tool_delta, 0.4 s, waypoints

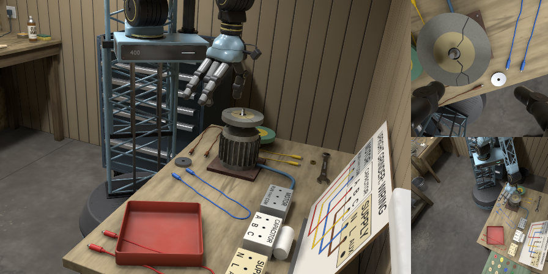R 77 344 1090, -2 100 -1, -69 -2 -73, 99, tips 0 -62 176, 30 124 157, 0 61 178, -30 124 157. Base. Camera 575, 3 40 91, 100 -7 0

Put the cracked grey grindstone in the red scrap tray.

R544456502502500499511t500494500i500500500m500505500r500500500 B500500500
